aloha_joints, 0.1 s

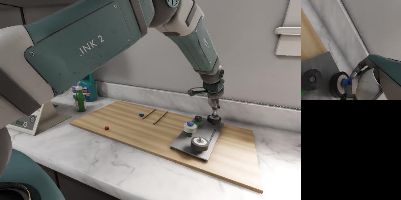R joints 7 52 72 16 -27, 781 -90 69, 7 -29 -95, 97 25 0, 10, tips 17 29 107, 18 63 109, 6 44 63. Torso joints 689. Base. Camera 83 -232 362, 76 55 -34, 59 -80 3
[0.121, 0.901, 1.264, 0.273, -0.478, 0.10, 0.017, 0.029, 0.107, 0.018, 0.063, 0.109, 0.006, 0.044, 0.063, 0.689, 0.000, 0.000, 0.000]

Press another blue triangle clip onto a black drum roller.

[0.121, 0.907, 1.263, 0.269, -0.478, 0.00, 0.018, 0.032, 0.105, 0.019, 0.058, 0.106, 0.006, 0.045, 0.063, 0.689, 0.000, 0.000, 0.000]
